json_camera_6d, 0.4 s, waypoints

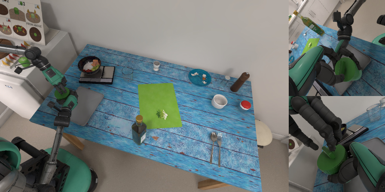R -491 -3 977, -69 -30 65, 66 -63 41, 63, tips 15 5 124, 21 82 125, 4 84 126, -13 85 121, -28 88 110. L -482 -41 906, -6 50 86, -76 -59 29, 43, tips 15 -18 125, 24 -75 125, 6 -76 125, -10 -40 66, -21 -39 60. Base. Camera 923, 3 -55 -84
{"right": {"position": [-0.491, -0.003, 0.977], "rotation": [-0.284, -0.717, -0.636, 0.662, -0.627, 0.411], "gripper": 0.063, "thumb": [0.015, 0.005, 0.124], "index": [0.021, 0.082, 0.125], "middle": [0.004, 0.084, 0.126], "ring": [-0.013, 0.085, 0.121], "little": [-0.028, 0.088, 0.110]}, "left": {"position": [-0.482, -0.041, 0.906], "rotation": [-0.653, 0.637, -0.410, -0.755, -0.588, 0.290], "gripper": 0.043, "thumb": [0.015, -0.018, 0.125], "index": [0.024, -0.075, 0.125], "middle": [0.006, -0.076, 0.125], "ring": [-0.010, -0.040, 0.066], "little": [-0.021, -0.039, 0.060]}, "base": [0.000, 0.000, 0.000]}

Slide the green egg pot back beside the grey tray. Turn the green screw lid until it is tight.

{"right": {"position": [-0.490, -0.003, 0.977], "rotation": [-0.284, -0.717, -0.636, 0.662, -0.627, 0.411], "gripper": 0.048, "thumb": [0.016, 0.043, 0.118], "index": [0.020, 0.059, 0.121], "middle": [0.004, 0.071, 0.123], "ring": [-0.013, 0.080, 0.121], "little": [-0.028, 0.089, 0.110]}, "left": {"position": [-0.480, -0.040, 0.906], "rotation": [-0.078, 0.863, -0.499, -0.995, -0.101, -0.019], "gripper": 0.043, "thumb": [0.015, -0.018, 0.125], "index": [0.024, -0.076, 0.125], "middle": [0.006, -0.076, 0.125], "ring": [-0.010, -0.041, 0.066], "little": [-0.021, -0.039, 0.060]}, "base": [0.000, 0.000, 0.000]}
